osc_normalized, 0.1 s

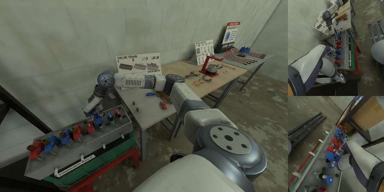R 518 -66 129, 1 0 -100, 15 99 0, 7, tips 15 33 124, 16 64 125, 7 45 62, -10 43 56, -22 42 51. L 410 285 320, 1 0 -100, -34 94 0, 96, tips 15 12 123, 21 -106 124, 4 -106 125, -13 -107 122, -28 -104 102. Base. Head -40 40. Camera 115 -54 547, 59 -49 -65, -64 -77 0

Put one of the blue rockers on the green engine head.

[0.000, 0.000, -0.047, 0.000, 0.000, 0.000, 1.00, 0.000, 0.000, 0.000, 0.000, 0.000, 0.000, 0.000, 0.000, 0.000, 0.000, 0.000, 0.000, 0.000, 0.000, 0.000, 0.000, 0.000, 0.000, 0.000, 0.000, 0.000, -1.00, 0.000, 0.000, 0.000, 0.000, 0.000, 0.000, 0.000, 0.000, 0.000, 0.000, 0.000, 0.000, 0.000, 0.000, 0.000, 0.000, 0.000, 0.000, 0.000, 0.000]
